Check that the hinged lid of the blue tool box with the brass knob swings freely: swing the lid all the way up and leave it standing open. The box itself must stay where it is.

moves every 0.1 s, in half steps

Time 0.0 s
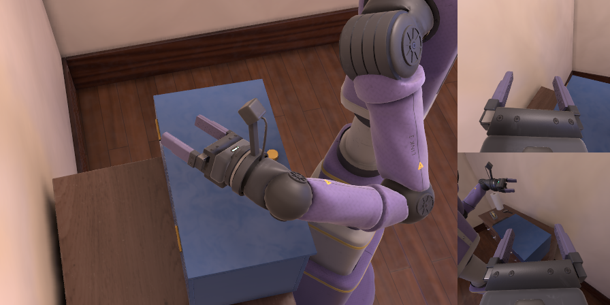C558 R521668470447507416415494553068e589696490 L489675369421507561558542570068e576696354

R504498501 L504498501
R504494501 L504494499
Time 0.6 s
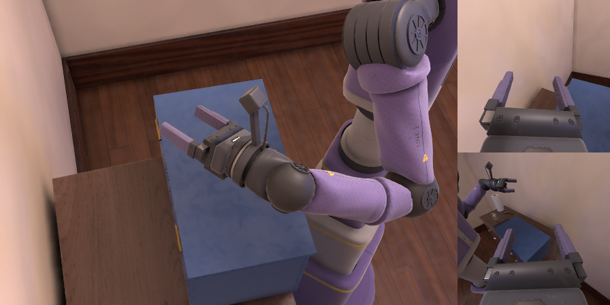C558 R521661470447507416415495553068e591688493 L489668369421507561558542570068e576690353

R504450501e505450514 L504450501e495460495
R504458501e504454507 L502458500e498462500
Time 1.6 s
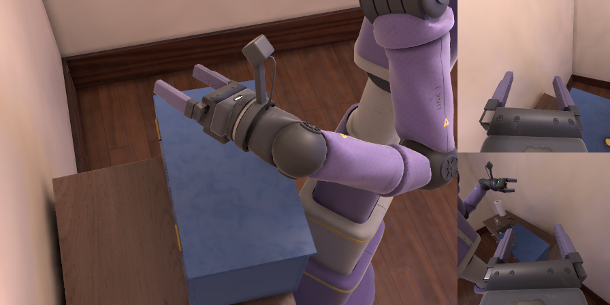C558 R521639470447507416415495553068e594662498 L489646369421507561558542570068e575668353

R502490499e505480503
hold
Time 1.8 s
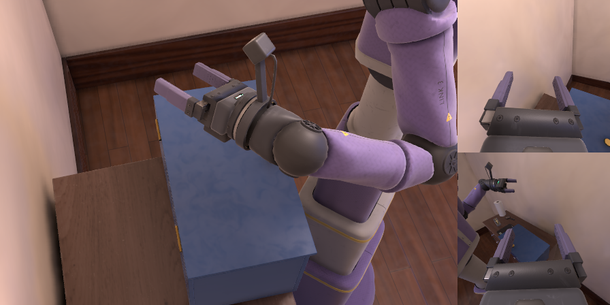C558 R521639470447507416415495553068e595660498 L489646369421507561558542570068e576666354

hold
L502496499
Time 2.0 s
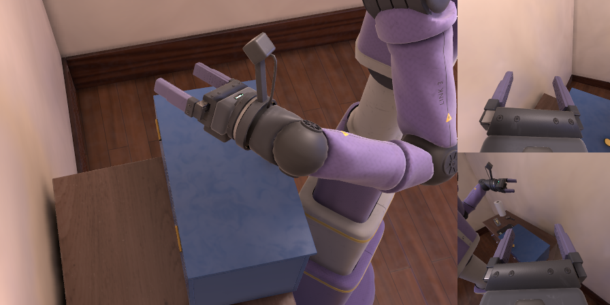C558 R521638470447507416415495553068e595660498 L489645369421507561558542570068e575666354

hold
hold
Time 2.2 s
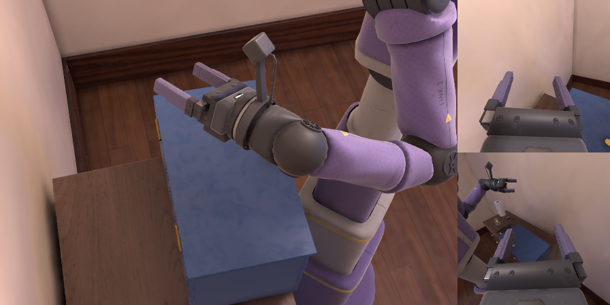C558 R521638470447507416415495553068e595660498 L489645369421507561558542570068e575666354

L501506502502500500500
L498524510507502498500e504498501
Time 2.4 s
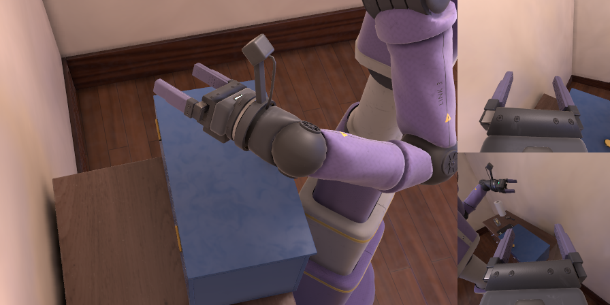C558 R521638470447507416415495553068e595660498 L489647370421506561558541570068e575667354

L494544517510502494500e511494497
L492570523513500489500e516494500
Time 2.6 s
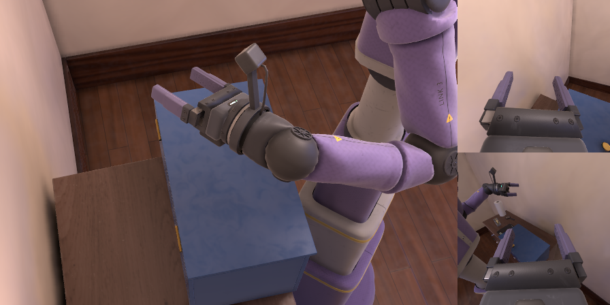C558 R521638470447507416415495553068e595660498 L488653372422506562559537572068e577666354

L497596530516498484500e522494503
L509624537516494477500e528490505
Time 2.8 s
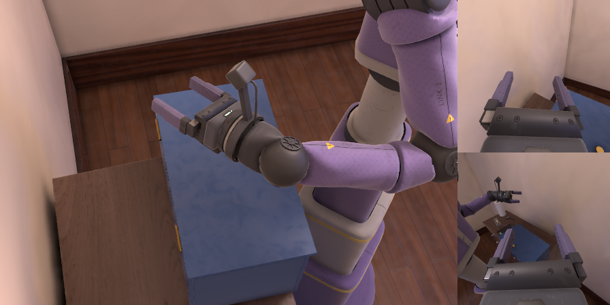C558 R521638470447507416415495553068e595660498 L487665376421507561561528575068e579666355

L528648544510490469500e533488506
L551666550503488462500e536486505
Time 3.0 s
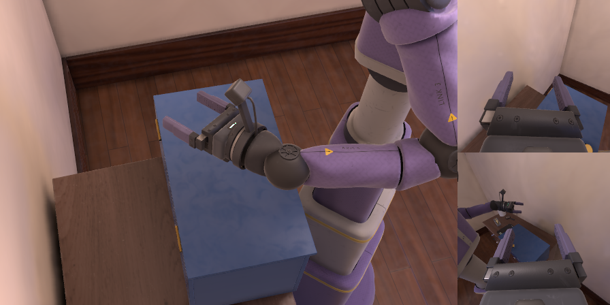C558 R521638470447507416415495553068e595660498 L489677380420512559560520577068e583665356

L580672553499488456500e536482505
L604664553491490454500e534480502
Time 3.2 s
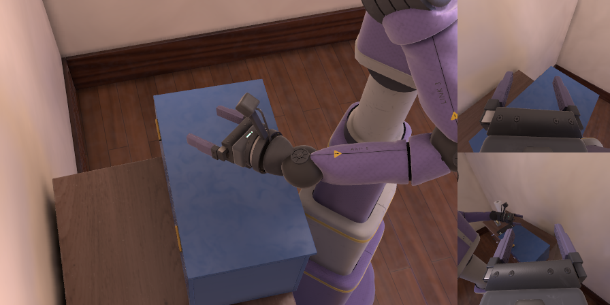C558 R521638470447507416415495553068e595660498 L500701387421528554559509581068e587663358

L620648548486496455500e531480501
L621622543485500459500e523482498
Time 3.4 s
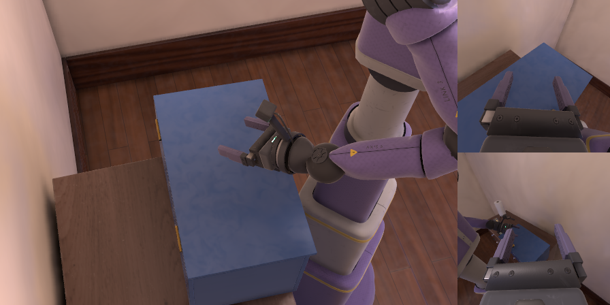C558 R521638470447507416415495553068e595660498 L513716392426543551558504581068e591661359

L607590533486504466500e516484494
L579558522490504475500e510488492
